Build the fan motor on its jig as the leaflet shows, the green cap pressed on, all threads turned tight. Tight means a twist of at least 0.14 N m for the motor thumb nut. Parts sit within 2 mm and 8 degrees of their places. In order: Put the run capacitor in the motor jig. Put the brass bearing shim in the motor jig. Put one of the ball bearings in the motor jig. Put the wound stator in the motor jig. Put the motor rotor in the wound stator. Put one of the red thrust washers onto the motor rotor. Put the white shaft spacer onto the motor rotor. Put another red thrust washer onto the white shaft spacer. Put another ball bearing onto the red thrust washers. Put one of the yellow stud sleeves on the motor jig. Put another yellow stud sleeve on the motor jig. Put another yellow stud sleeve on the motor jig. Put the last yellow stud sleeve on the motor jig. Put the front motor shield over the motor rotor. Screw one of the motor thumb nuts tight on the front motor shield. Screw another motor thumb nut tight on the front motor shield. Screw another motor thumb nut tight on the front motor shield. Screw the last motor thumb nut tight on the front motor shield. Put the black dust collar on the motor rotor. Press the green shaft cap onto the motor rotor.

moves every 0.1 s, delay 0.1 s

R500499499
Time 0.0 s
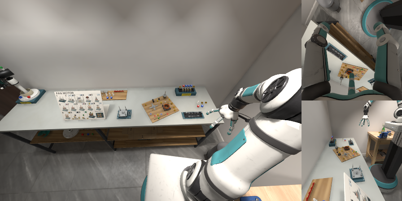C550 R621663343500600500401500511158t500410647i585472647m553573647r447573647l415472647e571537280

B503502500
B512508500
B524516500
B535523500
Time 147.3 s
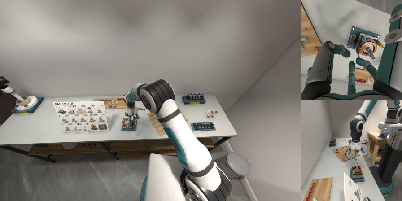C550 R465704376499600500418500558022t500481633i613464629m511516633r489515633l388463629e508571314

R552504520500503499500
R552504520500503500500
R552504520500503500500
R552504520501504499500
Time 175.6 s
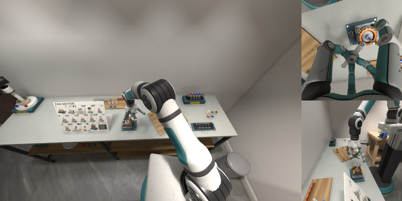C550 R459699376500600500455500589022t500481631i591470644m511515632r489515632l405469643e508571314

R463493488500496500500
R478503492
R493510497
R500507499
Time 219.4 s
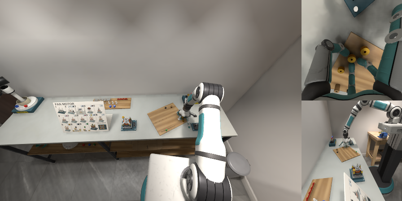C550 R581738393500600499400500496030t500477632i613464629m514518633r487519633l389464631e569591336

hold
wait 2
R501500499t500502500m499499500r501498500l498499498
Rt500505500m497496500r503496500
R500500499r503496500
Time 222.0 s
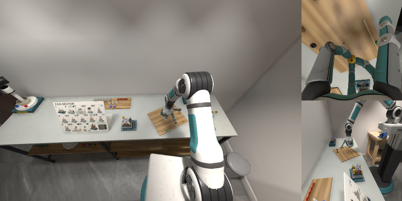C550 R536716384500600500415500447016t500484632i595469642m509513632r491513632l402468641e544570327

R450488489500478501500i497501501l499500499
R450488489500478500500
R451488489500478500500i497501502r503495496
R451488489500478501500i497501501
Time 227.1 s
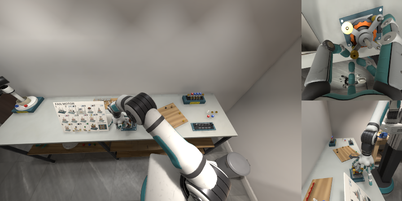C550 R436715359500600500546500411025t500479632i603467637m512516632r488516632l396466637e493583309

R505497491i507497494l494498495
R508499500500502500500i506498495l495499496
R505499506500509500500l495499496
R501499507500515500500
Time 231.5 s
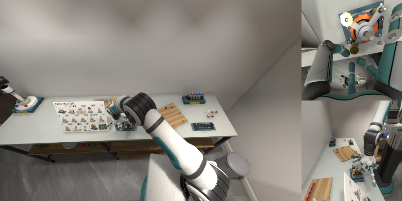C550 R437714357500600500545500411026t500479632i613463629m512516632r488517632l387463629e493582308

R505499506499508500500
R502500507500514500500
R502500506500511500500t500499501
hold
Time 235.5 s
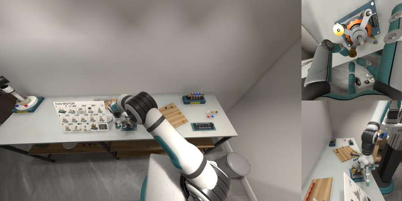C550 R438714362500600501519501402027t500476633i613463629m512516632r488517632l387463629e494582309

R509501504499509500500t500503499
R501500505500499500500t500504499
R488499500500485500500
R484499491500476500500t500501500
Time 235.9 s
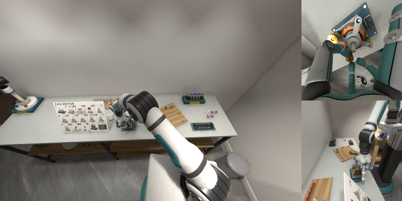C550 R439714364500600500513500401025t500479633i613463629m512516632r488517632l387463629e494583311

R494499480500473500500t500499500
R504499480501478500500
R509498491
R508499502500502500500
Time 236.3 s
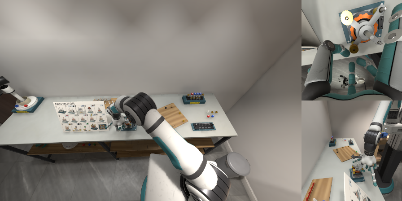C550 R437715357500600500546500411026t500479633i613463629m512516632r488517632l387463629e493582308

R503499507499511500500
R502499509500516500500
R504499508500518500500
R508500506500519500500
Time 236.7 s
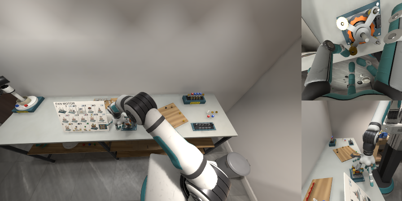C550 R437714360500600501532500405026t500479633i613463629m512516632r488517632l387463629e494582309

R511500503500519500500
R511501501499516500500
R508500504499509500500t500503498
R501500505500499500500t500504498
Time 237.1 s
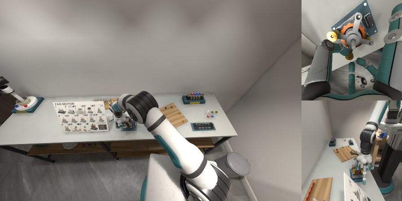C550 R440714362500600500509500400027t500477634i613463629m512516632r488517632l387463629e494582310

R488500500500486500500
R485499490500476500500t500501500
R494499480500472500500t500499500
R504499481501478500500
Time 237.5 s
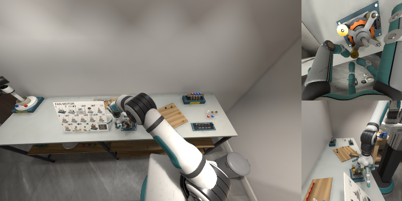C550 R436715361500600500533500406025t500480632i613463629m512516632r488517632l387463629e493584310

R508498492
R507498502500502500500
R503499507499511500500
R503500508500516500500t500500501
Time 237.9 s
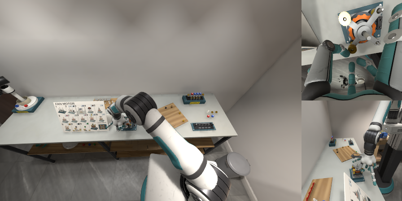C550 R437714359500600500543500410025t500479632i613463629m512516632r488517632l387463629e493581308

R505499508500518500500
R507500505500516500500
Rt500500501
R508501500
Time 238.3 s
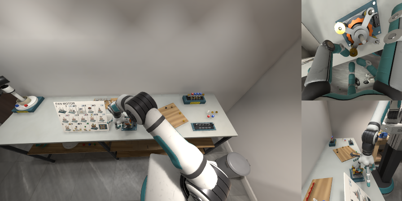C550 R437714361500600501523501403026t500478633i613463629m512516632r488517632l387463629e494582309

R507501498499502499500
Rt500502499
R503501497
R504501497500504500500t500504498
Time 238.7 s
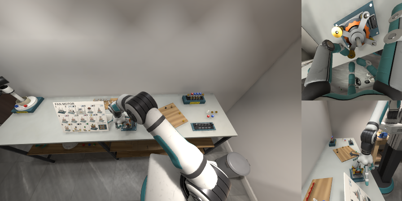C550 R438714362500600500521500402027t500476634i613463629m512516632r488517632l387463629e494582309

R506501498500511500500
R508501500499513500500t500505497
R509501504499509500500
R503501504500499500500t500505497
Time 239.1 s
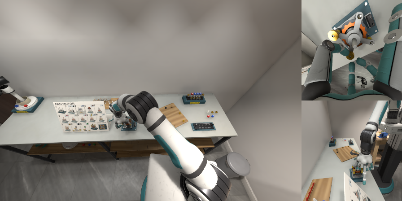C550 R440714363500600500509500400026t500478633i613463629m512516632r488517632l387463629e494582310

R489500499500485500500
R484499490500476500500t500500499
R493499480500473500500
R504498481500478500500t500498501
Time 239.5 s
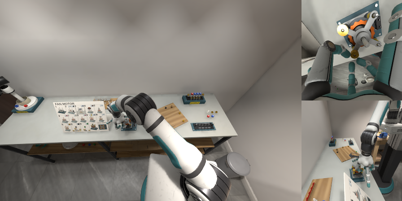C550 R436715361500600500533500405024t500481631i613463629m512516632r488517632l387463629e493584310

R509498492
R508499502500502500500
R503499507500511500500t500499501
R502499508500516500500
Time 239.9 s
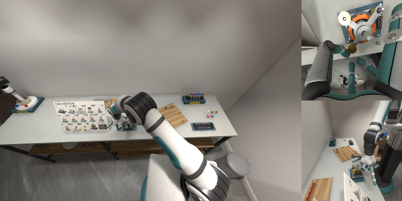C550 R437715358500600500543500410024t500481631i613463629m512516632r488517632l387463629e493581308

R505499509500518500500
R507500508500516500500t500495503
Rt500494504
Rt500492505
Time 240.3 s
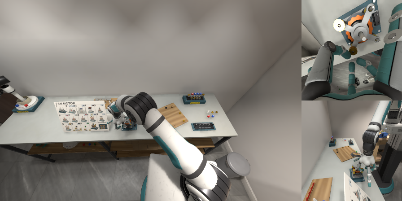C550 R437714361500600500523500403022t500484629i613463629m512516632r488517632l387463629e494582310

Rt500491506
Rt500490506
Rt500489506
R505501500500493500500t500489507
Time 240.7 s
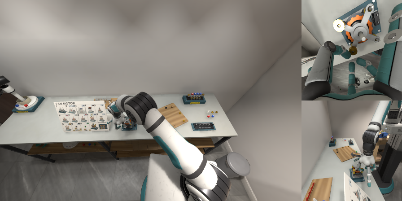C550 R437714361500600500523501403023t500483630i613463629m512516632r488517632l387463629e494582310

R501502496500483500500t500488507
R498502496499485500500t500489507
R496503498
R498500505500506500500t500504498
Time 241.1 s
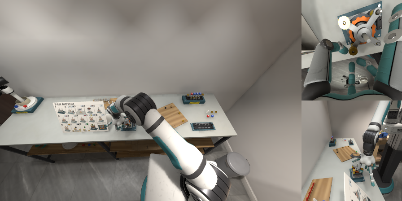C550 R435715359500600500540500409031t500471637i613463629m512516632r488517632l387463629e492583308

R502498513500515500500t500507496
R508498513t500507496
R511500507500499500500
R509501502501495500500t500502499
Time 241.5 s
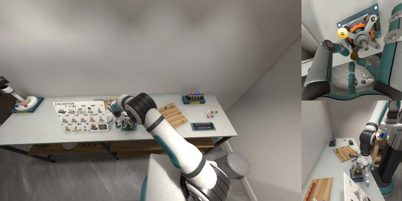C550 R437715363500600499529499404026t500478633i613463629m512517632r488517632l387463629e493585310

hold
hold
R500498499t500501500r500499501
R501497499t500504500m498497501r502496501
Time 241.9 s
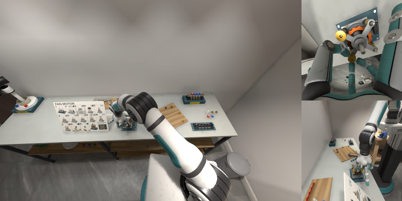C550 R439715364500600500532500405026t500479633i613463629m512517632r488517632l387463629e494584311

R501498498t500505500r503496500
Rt500505500m497496501r503495500
R501500499t500501500m497496500r504495500
Rt500500499m499499499
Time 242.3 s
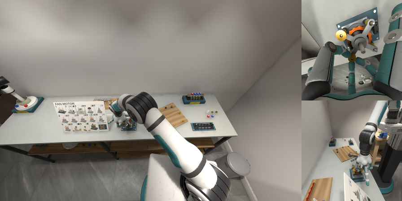C550 R438715364500600500532500405017t500483633i613463629m510514634r491513634l387463629e494584311

Rt500505496i499501501m497496496r503496496
R501500499500502500500t500515488i495502504m492489489r508490488l503501502
R501500499500511500500t500522481i494502505m488483483r512484481l506502505
R501499499500522500500t500518486i494502505m490486488r509487487l506502505
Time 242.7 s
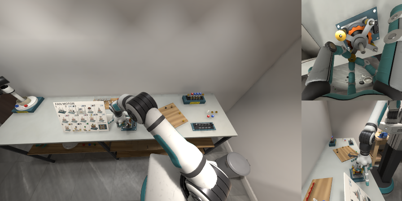C550 R438715364500600500526500403015t500484632i609464632m510513632r492512632l390464632e494584311

R501498499500527500500t500518485i494502505m489486486r509486486l506502505
R502498499500528500500t500520483i494502505m487484484r509483484l506502505
R502499498500528500500t500522480i494502504m485483482r510482482l506502505
R502499498500526500500t500523479i494502504m485482481r511481481l506502504
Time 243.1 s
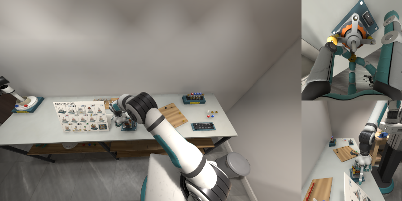C550 R438715364500600500490500401015t500484632i603466637m511513632r493512632l396466637e494584311

R502499498500516500500i494502504l506502504
Ri493502504m485482480l505502503
Ri493502504m484482480r510480480l506502503
Ri493502504
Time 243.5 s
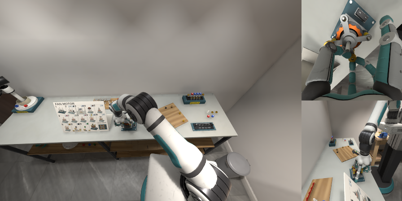C550 R438715364500600500471500404015t500484632i596469641m511512633r493513632l403468641e494584311

Ri494502503l505502503
Rl505502502
hold
R501499499
hold
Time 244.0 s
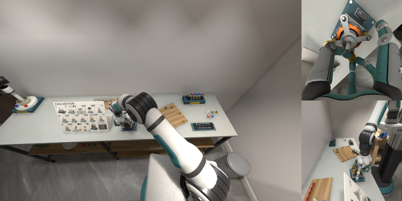C550 R438715364500600500471500404015t500484632i589471645m511512633r493513632l410471645e494584311

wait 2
Rt500516487m489487488r507486488
Rt500504497m497497497r502496497
Rt500499500m500500501r500501500
Rm500501500
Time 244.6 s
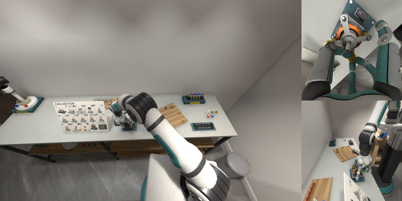C550 R438715364501600500472500404015t500484632i589471645m511513633r493513632l411471645e493585311

Rt500499500m500501500r499501500
Rt500499500m501501500
Rt500496499i502500499m502503499r497503499l498499499
Rm502503499
Rt500497500
Rt500500501i511496494m500501500r498501500l490497494
